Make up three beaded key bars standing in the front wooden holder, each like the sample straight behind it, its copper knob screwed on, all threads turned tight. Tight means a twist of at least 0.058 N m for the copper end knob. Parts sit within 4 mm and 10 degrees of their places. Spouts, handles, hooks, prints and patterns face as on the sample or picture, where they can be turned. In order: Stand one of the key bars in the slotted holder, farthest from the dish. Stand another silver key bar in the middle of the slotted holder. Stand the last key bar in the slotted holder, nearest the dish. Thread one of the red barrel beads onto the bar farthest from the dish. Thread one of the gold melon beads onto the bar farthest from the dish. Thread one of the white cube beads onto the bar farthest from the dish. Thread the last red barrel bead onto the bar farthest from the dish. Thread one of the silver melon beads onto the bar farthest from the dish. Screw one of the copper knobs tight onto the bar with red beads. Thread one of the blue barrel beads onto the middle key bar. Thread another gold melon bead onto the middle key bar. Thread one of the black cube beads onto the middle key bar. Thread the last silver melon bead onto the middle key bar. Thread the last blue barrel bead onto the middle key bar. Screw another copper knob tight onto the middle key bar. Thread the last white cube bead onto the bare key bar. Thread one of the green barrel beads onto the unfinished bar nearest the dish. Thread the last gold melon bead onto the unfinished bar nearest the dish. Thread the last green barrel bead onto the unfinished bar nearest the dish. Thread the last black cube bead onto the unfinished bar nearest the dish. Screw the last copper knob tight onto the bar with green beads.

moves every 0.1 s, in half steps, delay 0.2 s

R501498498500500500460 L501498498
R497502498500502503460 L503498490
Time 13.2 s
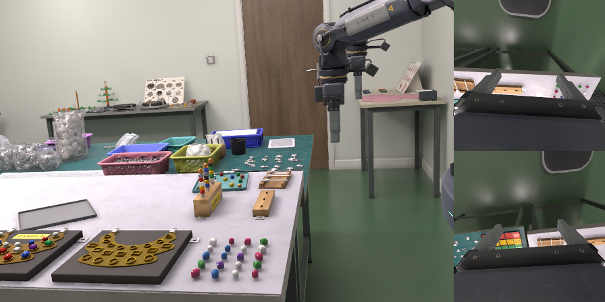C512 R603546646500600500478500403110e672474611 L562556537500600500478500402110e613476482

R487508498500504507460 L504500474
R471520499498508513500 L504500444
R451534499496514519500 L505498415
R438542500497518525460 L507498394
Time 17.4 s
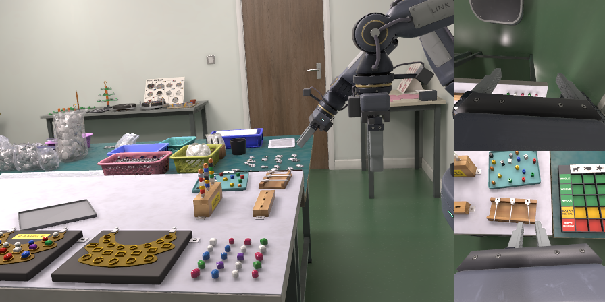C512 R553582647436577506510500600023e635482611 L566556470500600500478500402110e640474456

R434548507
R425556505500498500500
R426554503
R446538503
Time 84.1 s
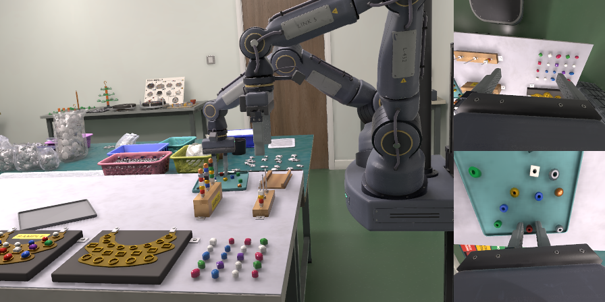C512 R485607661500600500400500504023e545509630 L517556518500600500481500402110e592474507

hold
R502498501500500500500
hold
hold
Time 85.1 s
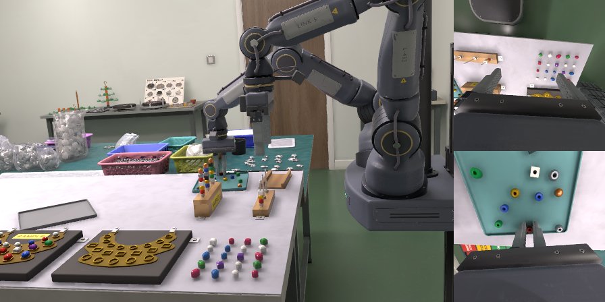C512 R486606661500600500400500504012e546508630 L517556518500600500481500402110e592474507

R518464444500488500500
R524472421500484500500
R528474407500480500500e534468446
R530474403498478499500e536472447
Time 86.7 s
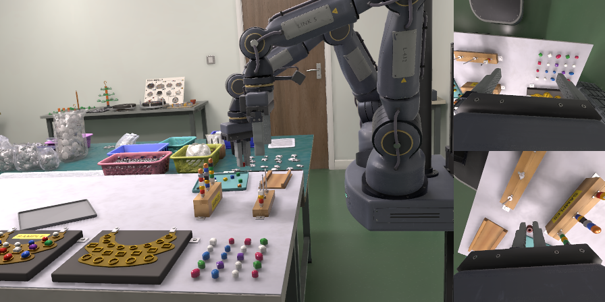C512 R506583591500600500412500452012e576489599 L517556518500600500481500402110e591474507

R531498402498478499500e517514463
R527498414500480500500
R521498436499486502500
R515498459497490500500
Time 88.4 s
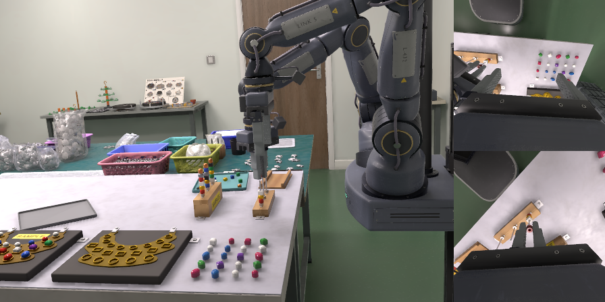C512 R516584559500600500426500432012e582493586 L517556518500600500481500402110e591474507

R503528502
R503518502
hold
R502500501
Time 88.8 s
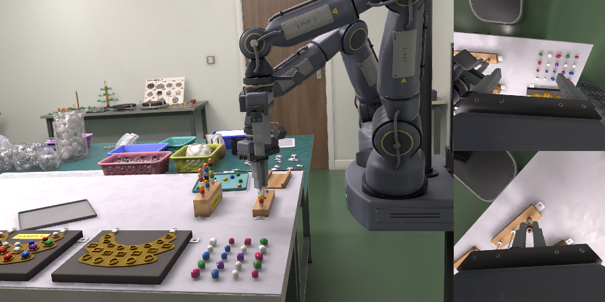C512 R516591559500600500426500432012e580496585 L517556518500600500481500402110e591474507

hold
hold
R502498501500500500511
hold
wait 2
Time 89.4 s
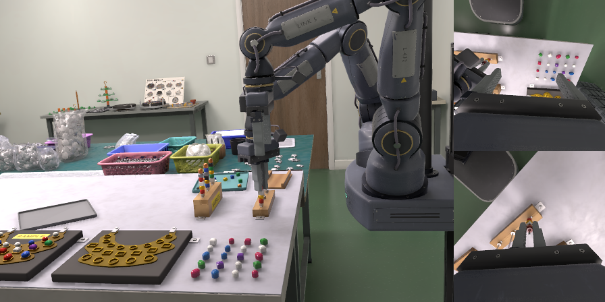C512 R516592559500600500426500432012e580496585 L517556518500600500481500402110e591474507

R504492501
R503478500
R500464507
R493458520
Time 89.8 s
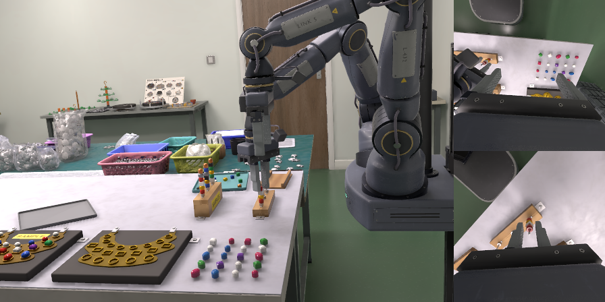C512 R516592559500600500426500432023e580496585 L517556518500600500481500402110e591474507

R482466542500498500500
R471478565500496500500
R459488584500494500500
R455490593500494500500
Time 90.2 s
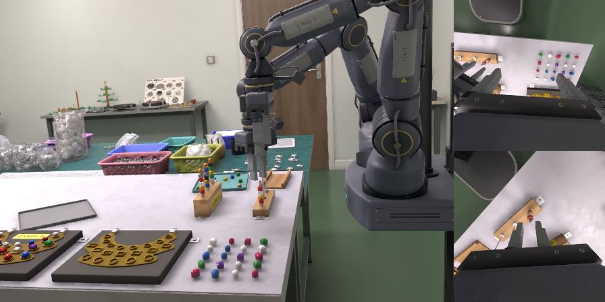C512 R514584563500600500427500432023e581493588 L517556518500600500481500402110e591474507

R454490595500494500500
R454490595500494500500e466500540
R454492598e464504540
R457500594500496500500e462508542
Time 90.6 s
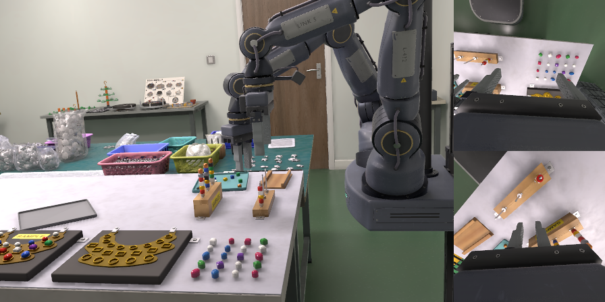C512 R504582582500600500430500429023e574491598 L517556518500600500481500402110e591474507

R456512592500494500500e460514542
R456526592500494500500e455522542
R459536588500496500500
R457542590502496501500
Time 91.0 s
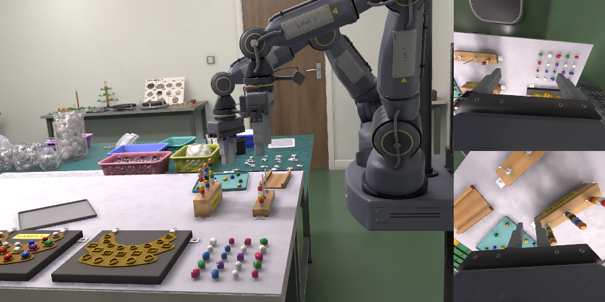C512 R494582602501600500433500426023e565492607 L517556518500600500481500402110e591474507

R459542588500494503500
R460542587499494502500
R459542588500496500500
R460540582500496500500
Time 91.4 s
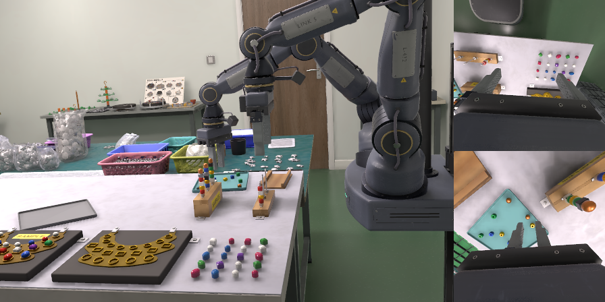C512 R484591620500600500435500424023e555499616 L517556518500600500481500402110e591474507

R468534568499496502500
R480522545
R490510525502498501500
R497504510
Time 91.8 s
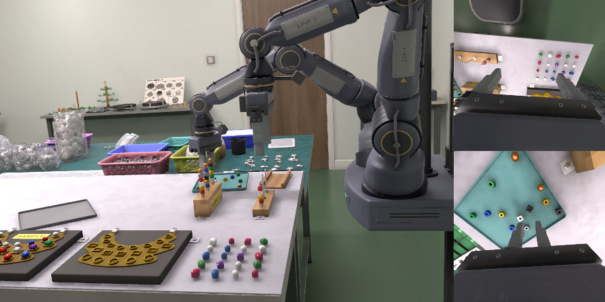C512 R475600638501600500438500422023e546509626 L517556518500600500481500402110e592474507

hold
R502498501
hold
R503500500
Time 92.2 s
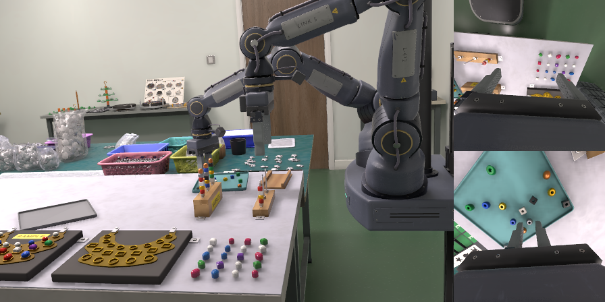C512 R474601641500600500439500421023e544511628 L517556518500600500481500402110e592474507

R503506500
R502514501
R502524501
R502524501
R503518500
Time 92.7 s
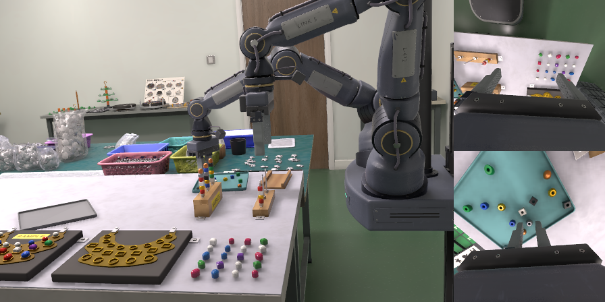C512 R474604641500600500439501421023e544512628 L517556518500600500481500402110e592474507

R503508500
hold
R502500501
R502498501499500502477
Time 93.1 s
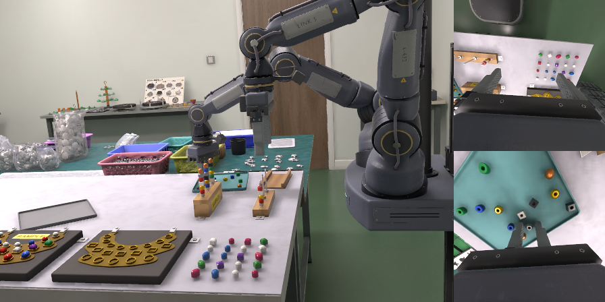C512 R474607641500600500439501421023e543513628 L517556518500600500481500402110e592474507

hold
hold
hold
hold
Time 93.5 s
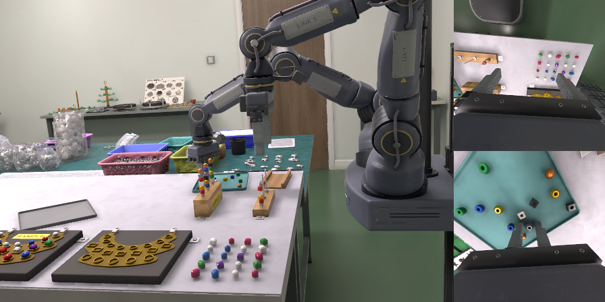C512 R474607641500600500439500421022e543513628 L517556518500600500481500402110e592474507

hold
R502496501
R502484501
R504468498
R511460485500496500500
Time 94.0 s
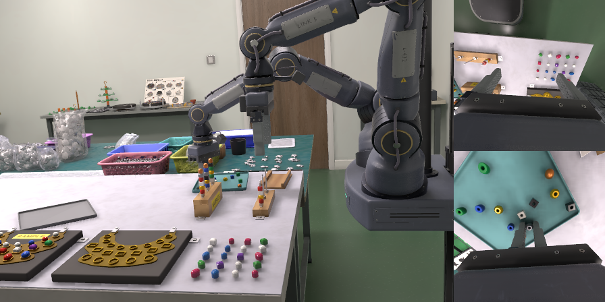C512 R474607641500600500439500421015e543513628 L517556518500600500481500402110e592474507

R520460465500490500500
R533464440501482498500e530464462
R544466418501476498500e537458452
R549466407500474500500e541456453
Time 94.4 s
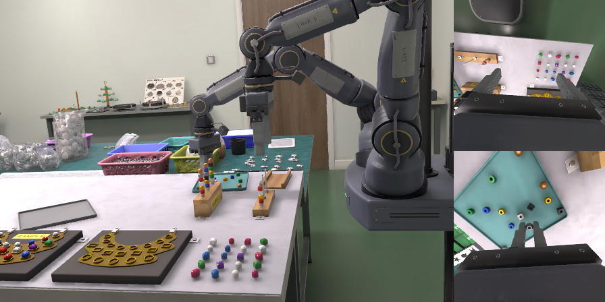C512 R476599636500600500443500418014e546508626 L517556518500600500481500402110e592474507

R551468406500474500500
R552468404498474499500
R552468400498472499500
R552468404500472500500
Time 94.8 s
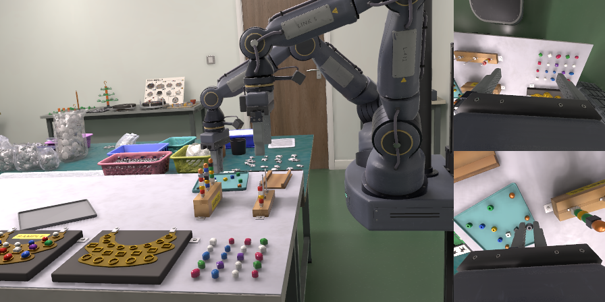C512 R487592616500600500459500409014e555498616 L517556518500600500481500402110e591474507

R552468404500474500500
R550468403500474500500
R551472401500472500500
R553482403498472499500
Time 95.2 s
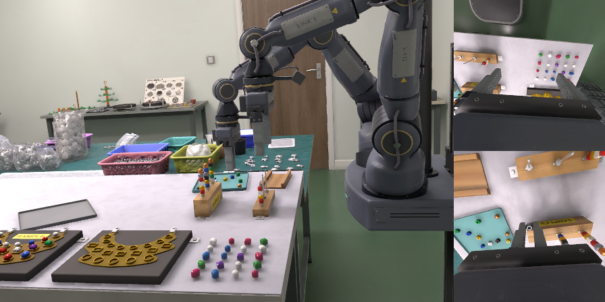C512 R497585595500600500478500402014e565492609 L517556518500600500481500402110e591474507

R554488401498472499500
R552494404500472500500
R547498411500474500500e525506459
R537500431500480500500
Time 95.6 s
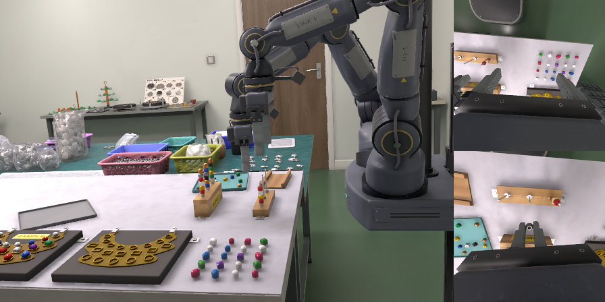C512 R508582573500600500499500400014e573489602 L517556518500600500481500402110e591474507

R524498456500488500500
R511498481
hold
hold
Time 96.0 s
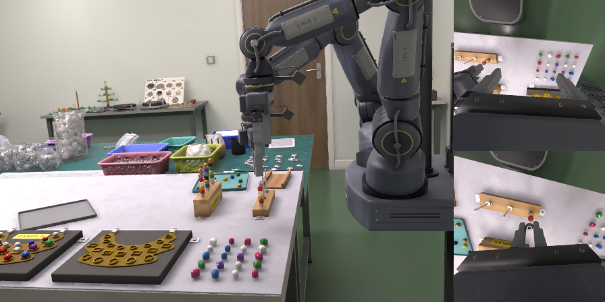C512 R515582560500600501512501401014e577490595 L517556518500600500481500402110e591474507

R503498502
hold
R502502501
R502506501
R502512501
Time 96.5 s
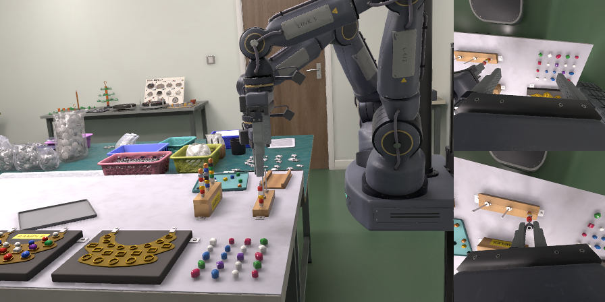C512 R515582560500600500512500401014e577490595 L517556518500600500481500402110e591474507

R503514502
R503516502
R503518502
R502520501
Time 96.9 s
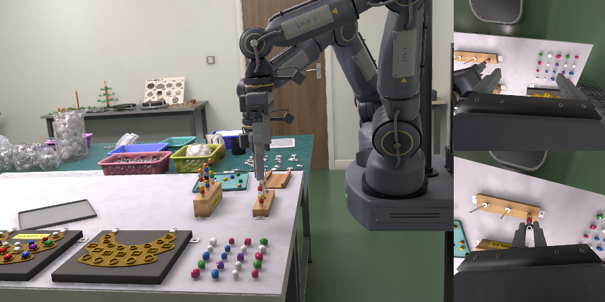C512 R515585560500600500512500401014e577491594 L517556518500600500481500402110e591474507

R502518501
R502510501
hold
R503498502
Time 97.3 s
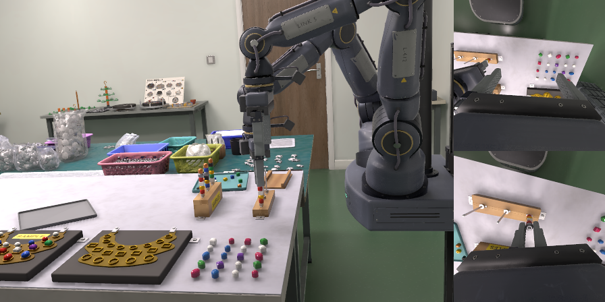C512 R515589560500600501512501401014e575492593 L517556518500600500481500402110e591474507

hold
hold
hold
R502498501500500500510
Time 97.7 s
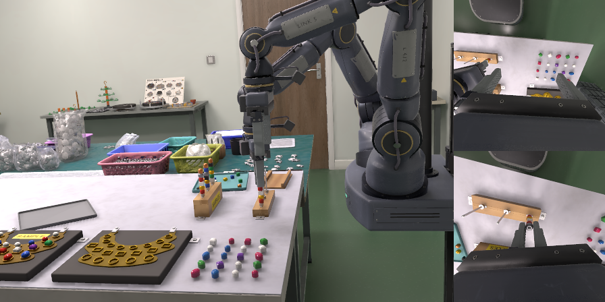C512 R515589560500600500512500401014e575492593 L517556518500600500481500402110e591474507

R502498501500500500508
hold
hold
hold
hold
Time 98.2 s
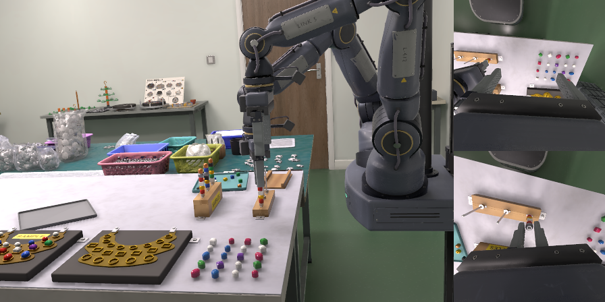C512 R515589560500600501512500401024e575493593 L517556518500600500481500402110e591474507

R503492502
R503478502
R497472510499498502500
R489476526
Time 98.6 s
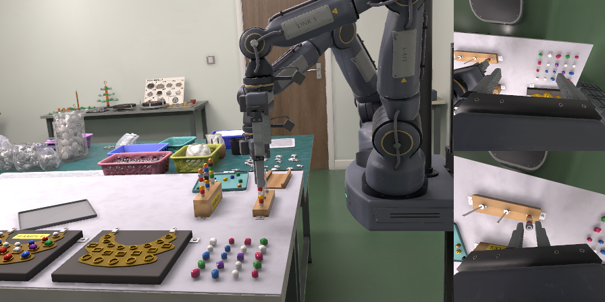C512 R515589560500600500512500401022e575492594 L517556518500600500481500402110e591474507

R477486552500496500500
R465492576500494500500
R458498593500494500500
R457498597500494500500
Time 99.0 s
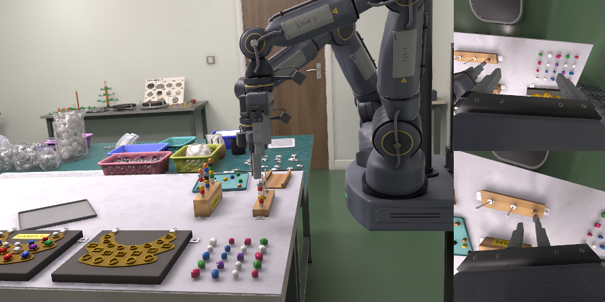C512 R512584565500600500514500401022e575490598 L517556518500600500481500402110e591474507

R457500597500492500500
R455498601500492500500
R454502598500494500500e469510539
R456506596500494500500
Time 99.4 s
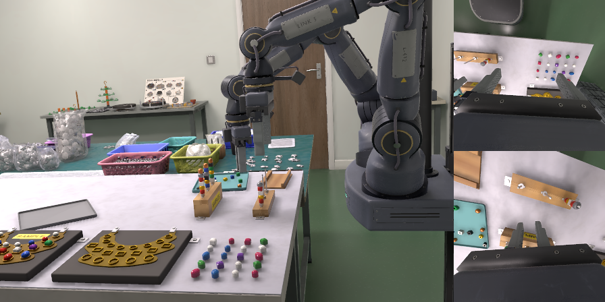C512 R503584586500600500519500402022e569489608 L517556518500600500481500402110e591474507

R456514596500492500500
R457522594502492501500
R458530593502494501500
R459534588500494500500
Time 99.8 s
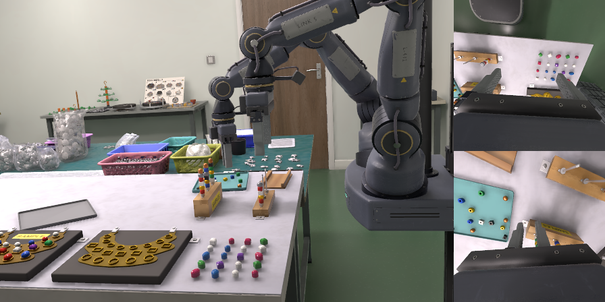C512 R492586606500600500524500403022e561492618 L517556518500600500481500402110e591474507

R458534593500494500500
R457536594499494502500
R459534591499494502500
R461532585502494501500
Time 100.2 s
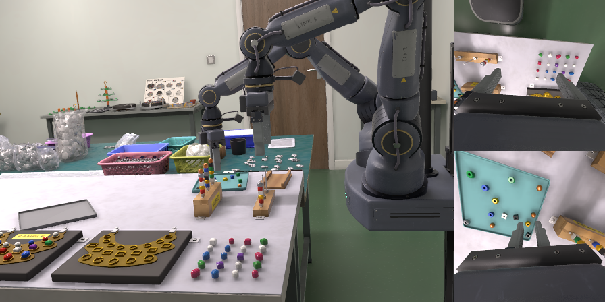C512 R483593626501600500529500404022e552499627 L517556518500600500481500402110e591474507

R467526573502494501500
R477518550
R489510529
hold
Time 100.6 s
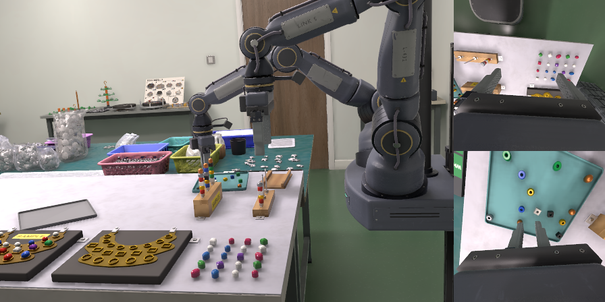C512 R474600643501600500533500406022e545509637 L517556518500600500481500402110e592474507

hold
hold
hold
R502502501
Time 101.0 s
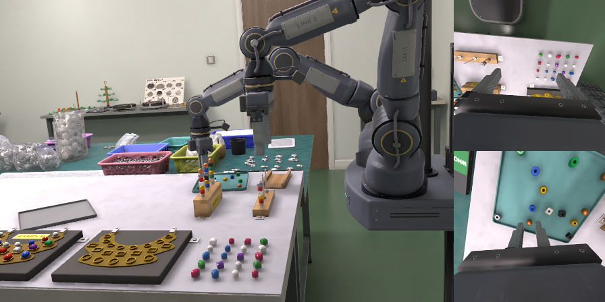C512 R472601647500600500533500406022e544512639 L517556518500600500481500402110e592474507

R502510501
R502520501
R502524501
R502520501
R503514500
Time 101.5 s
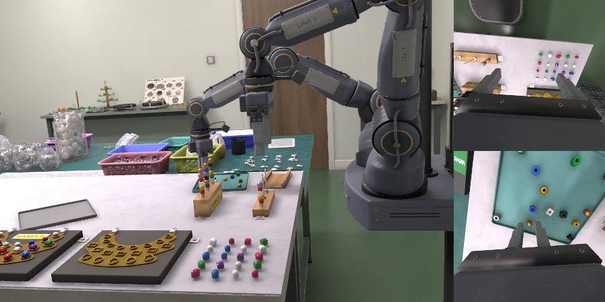C512 R472604647500600500533500406022e543513639 L517556518500600500481500402110e592474507

R503506500
hold
R502498501500500500478
hold
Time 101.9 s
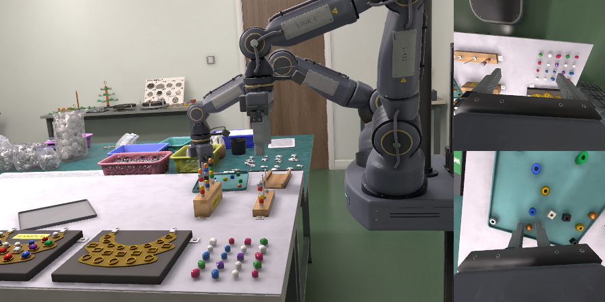C512 R472607647500600500533500406022e542514639 L517556518500600500481500402110e592474507

hold
hold
hold
hold
R502496501
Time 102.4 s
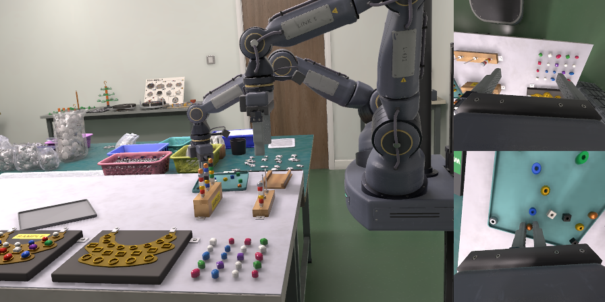C512 R472607647500600500533500406013e542514639 L517556518500600500481500402110e592474507

R502484501
R504470498500498500500
R508462486500494500500
R517460470500488500500
R530464445500480500500
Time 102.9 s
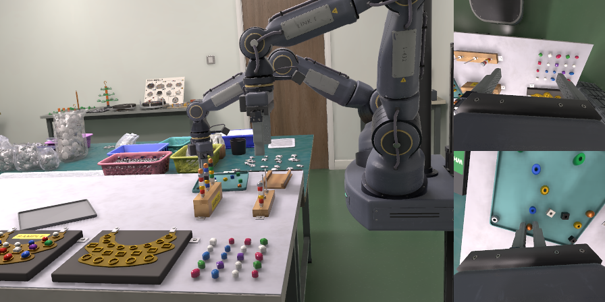C512 R472604647500600500534500406012e543513639 L517556518500600500481500402110e592474507

R540470423500472500500e530456462
R544472411500468500500e533456457
R547472408500466500500
R549470405498464499500
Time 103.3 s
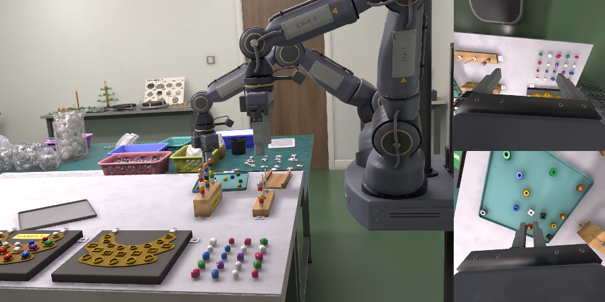C512 R477597636500600500547500412012e548504634 L517556518500600500481500402110e592474507

R551470406498464499500
R549470407500464500500
R547470408500464500500
R548472406500466500500
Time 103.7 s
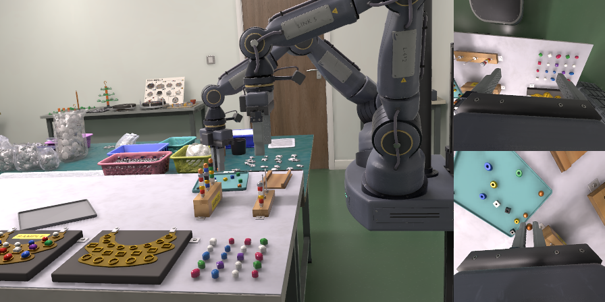C512 R487591616500600500568500427012e556496626 L517556518500600500481500402110e591474507

R549472407500464500500
R548474406498464499500
R548480406498464499500
R548488406500466500500e521494461
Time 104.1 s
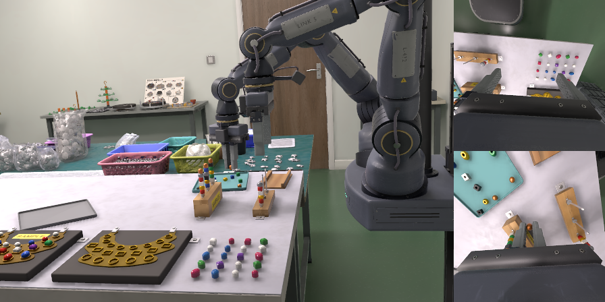C512 R498585595500600500585500447012e563490620 L517556518500600500481500402110e591474507

R549494407500466500500e519498457
R549496407500466500500
R545498414498468499500
R534498436498474499500
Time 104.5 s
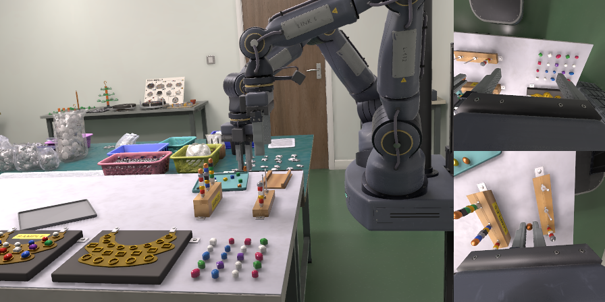C512 R508582575500600500596500471012e568489612 L517556518500600500481500402110e591474507

R521500464500478500500
R512498484499452502500
R505498496499420502500
R502498501498404499500
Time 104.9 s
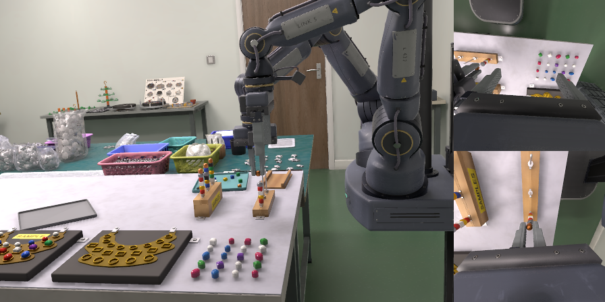C512 R515582561501600500600500491012e569490606 L517556518500600500481500402110e591474507

R500498503500404500500
R502498501499400502500
R502498501499400502500e484508518
R502498501500400500500
